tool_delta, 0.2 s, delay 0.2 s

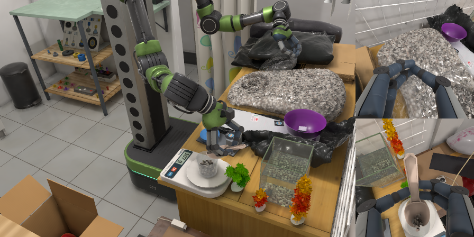R 92 624 679, 33 83 -45, -77 -4 -63, 11, tips 0 -15 128, 12 13 130, -12 13 130. L 454 648 1304, 37 61 -70, -89 0 -46, 0, tips 0 -1 141, 12 -8 142, -12 -5 149. Base. Camera 1504, -6 58 81, 99 10 0

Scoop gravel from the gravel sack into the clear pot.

R486501471500546502489t500513492i500490495m500490494 L499499500500500500500t500487493i500504499m500522487 B500500500
